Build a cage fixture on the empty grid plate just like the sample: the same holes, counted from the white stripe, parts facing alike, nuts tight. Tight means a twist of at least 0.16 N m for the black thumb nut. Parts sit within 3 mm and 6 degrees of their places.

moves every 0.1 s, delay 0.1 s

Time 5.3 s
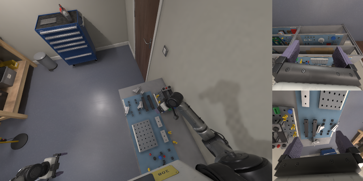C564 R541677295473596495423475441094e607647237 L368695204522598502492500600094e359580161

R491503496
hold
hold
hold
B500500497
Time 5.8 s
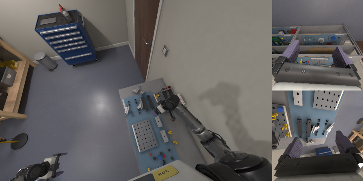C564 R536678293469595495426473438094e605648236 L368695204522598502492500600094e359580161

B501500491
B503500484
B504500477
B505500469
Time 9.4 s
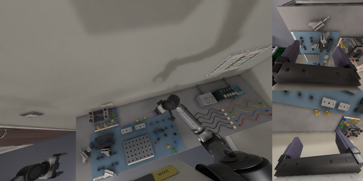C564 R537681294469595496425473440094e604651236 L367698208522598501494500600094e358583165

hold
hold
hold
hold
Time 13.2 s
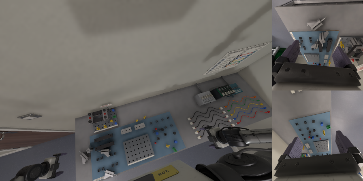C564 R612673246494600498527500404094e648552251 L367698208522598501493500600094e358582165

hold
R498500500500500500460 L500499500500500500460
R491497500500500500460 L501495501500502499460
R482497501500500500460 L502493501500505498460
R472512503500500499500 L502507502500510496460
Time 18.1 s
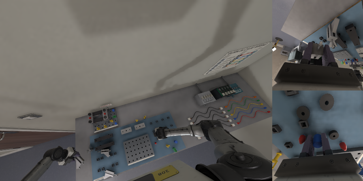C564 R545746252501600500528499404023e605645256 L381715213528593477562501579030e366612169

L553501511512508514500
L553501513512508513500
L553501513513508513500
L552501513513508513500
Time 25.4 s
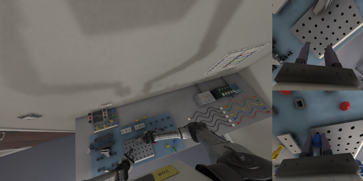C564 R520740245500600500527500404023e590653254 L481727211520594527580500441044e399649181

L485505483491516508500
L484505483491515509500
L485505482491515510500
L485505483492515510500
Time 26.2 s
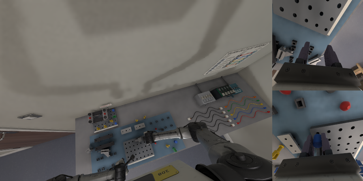C564 R520740245500600500527500404023e590653254 L468731196499600500547500412044e396648191

L483504486495515512500
L483504484496515512500
L484504484497515512500
L484504485497515512500
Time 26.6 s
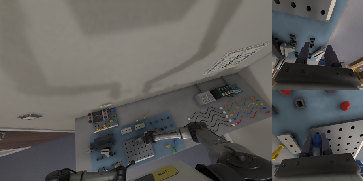C564 R520740245500600500527500404023e590653254 L461733190482598495526500404044e398649197

L485504485498515512500
L484504486499516513500
L484504486500516513500
L484504486500515512500
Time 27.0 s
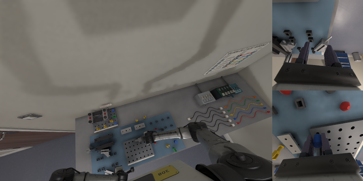C564 R520740245500600500527500404023e590653254 L454734184464593499504500400044e401651197

L484503486501514512500
L485503487501514512500
L489506490501512510500e513506501
L492508493501508507500e512506503
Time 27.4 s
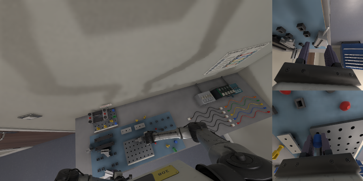C564 R520740245500600500527500404023e590653254 L448736179450586508485501401044e406653196

L496506497501504503500
hold
hold
hold
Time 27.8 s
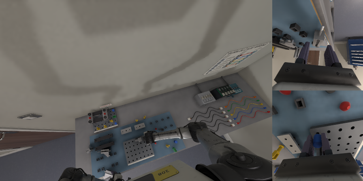C564 R520740245500600500527500404023e590653254 L445738176445582514475500403044e409655197

R500502500 L499511500500500501500
R500505500501500500500 L498521500500501501500
R500506500 L499526500
R500506499 L499523500
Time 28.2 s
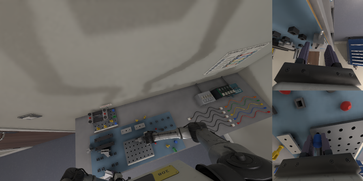C564 R520741245500600500527500404023e590653254 L445742176444581515475500403044e411656196

R500508500 L500514500
R500510500
R500507500
hold
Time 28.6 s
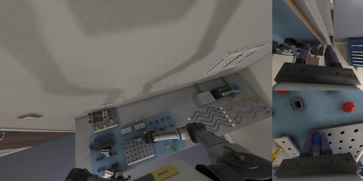C564 R520744245500600501528501404023e588654253 L445749176444581515474500403044e415657195

hold
hold
R500501500500500500511 L500500500500500500460
L500500500500500500460
L500500500500500500460
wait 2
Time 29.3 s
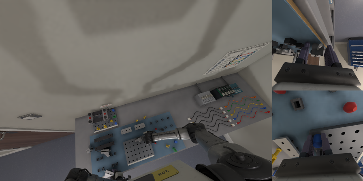C564 R520745245500600501528501404025e588654253 L445749176444582515474500403044e415657195

L500500500500500500463
hold
hold
R501492500 L500492501
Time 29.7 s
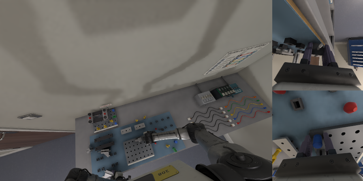C564 R520745245500600501528501404034e588654253 L445748176444582515474500403030e415657195

R501478500 L500476502
R511470499500500500504 L502469503500497498500
R527471496e532484507 L505473504499493495500
R543480493 L508482506499489492500
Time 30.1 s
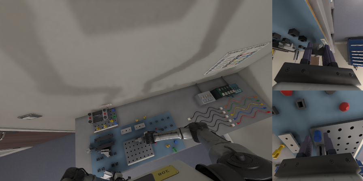C564 R521738245499600501527501404034e592652254 L445741177445582514476500403030e410655197

R551489493 L508489506499486490500
R554496491 L507494505499484489500
R555498491 L508495505499484488500
R555498491 L509495506500484488500
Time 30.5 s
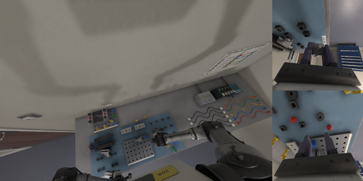C564 R540732242500600501528501404038e609643254 L448735179455589503495500400030e402651198

R555498492 L508496508501484488500
R554498491 L509496508502484489500
R554498492 L509496509502484489500
R554500492 L509496508503484488500
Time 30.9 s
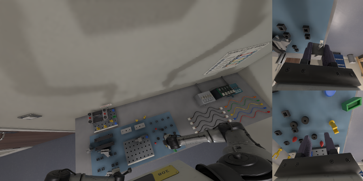C564 R560731238500600501528501404038e624632251 L452734182470595495515500401030e396648197

R554503492 L509496509504484488500
R543511493499500500500 L509496508505485489500
R526520496 L510496510505484489500
R509521498 L509495510506484490500
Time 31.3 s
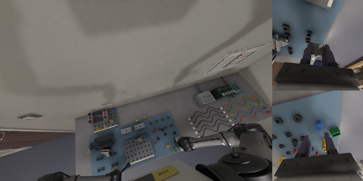C564 R584733235500600500527500404038e633622248 L456732186489599495540500408030e391644194

R501512499 L508495509506484490500
L509495509507485490500
L509495511507484490500
L509495511508484491500
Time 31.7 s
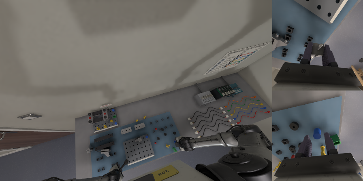C564 R587738234499600500527500404038e631625247 L460730190504600504560500420030e388642189

L508495511508484492500
L508495510509484492500
L508494511510484492500
L507494510510484493500
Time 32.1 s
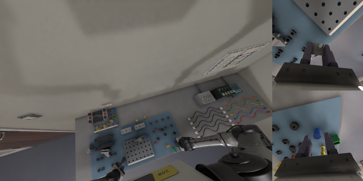C564 R587738234500600500528500404038e631625247 L464728195514597517577500436030e387641183

L507495511510484494500
L507495511511485495500
L507494511511485495500
L507494511511484495500
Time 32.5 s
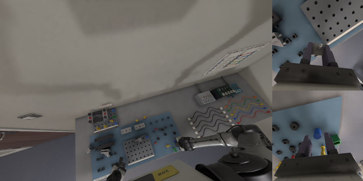C564 R587738234500600500528500404038e631625247 L467726199517592535589500455030e389641175

L506494511511484496500
R501500500 L507494511512484497500
L506494511512484498500
L506494511512484498500
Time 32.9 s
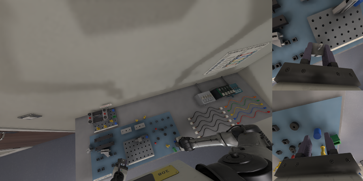C564 R587738234500600500528500404038e631625247 L469724203514585550597500474030e394643168

L505494511512484499500
L505494510512484500500
L505495509512484500500
L504497508512484501500
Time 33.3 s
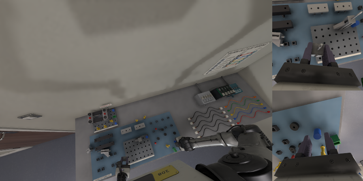C564 R587738234500600500528500404038e631624247 L472721208500573568600500500030e402647163

L502498507512484502500
L503501507510486502500
L503505507508489502500
L503510506505493501500
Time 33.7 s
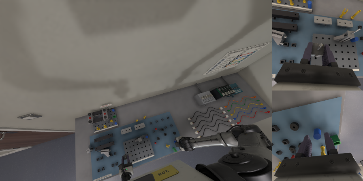C564 R587738234500600500528500404038e631624247 L473720211483561577598500522030e413651160

L503516503
L501516502
L500509501
hold
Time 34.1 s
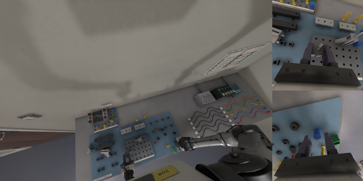C564 R587738234500600500528500404038e631624247 L474725213477557579596500528030e419653161

hold
hold
R499508501 L500498499502500501500
R499516501e490511501 L500496499504500501500
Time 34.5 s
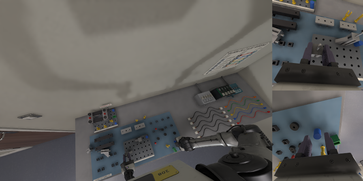C564 R587738234500600500528500404038e631624247 L474727213477557579596500528030e419654161

R498519500e488514501 L500498499
R499517500 L500501500
R500511499 L500504501501500500500
L500505500
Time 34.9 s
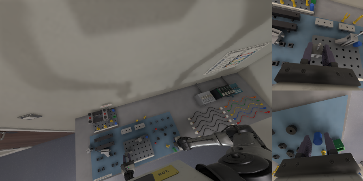C564 R586745234499600500528500404038e627629247 L474726213477554581596500528030e420654161

L500508500500500500500
L500510500
L500508500
hold
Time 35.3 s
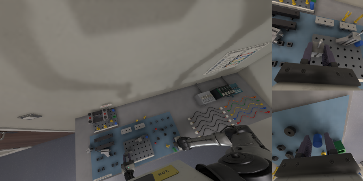C564 R586746234500600500528500404038e627630247 L474729213477554581596500528030e421654162

hold
hold
R500499500500500499462 L499504501499500500510
hold
hold
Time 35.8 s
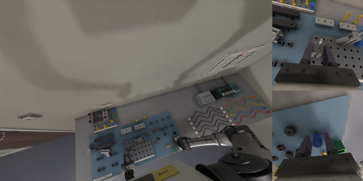C564 R586746234500600500527500404038e627630247 L474729213477553582596500528030e422655162

hold
R501500501
hold
hold
